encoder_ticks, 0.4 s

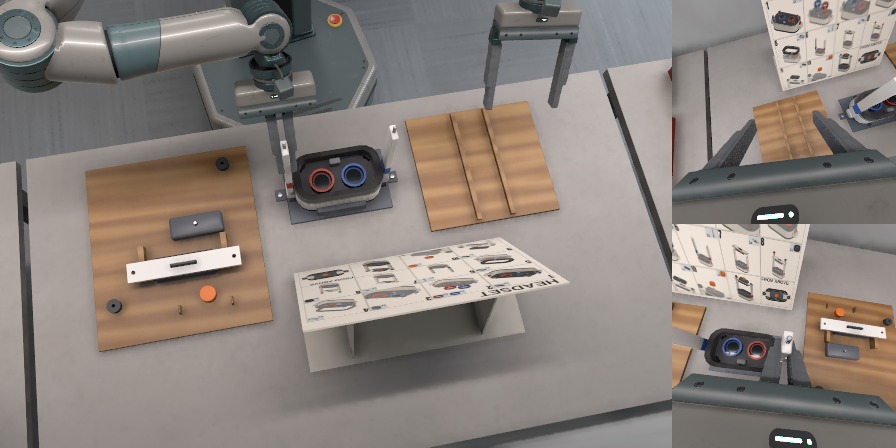R joints 92 37 -99 125 -126 88 100, 616 -165 159, 53 -9 -85, -17 -99 0, 11. L joints 118 52 -124 118 68 -48 -122, 666 257 222, 55 -18 -82, -30 -95 0, 105. Torso joints 693. Camera 1052 -258 1218, -27 12 -95, 35 94 2
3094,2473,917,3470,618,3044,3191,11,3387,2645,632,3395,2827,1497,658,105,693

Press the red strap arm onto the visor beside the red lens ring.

3072,2469,897,3463,586,3030,3201,0,3381,2643,631,3393,2822,1499,660,105,696
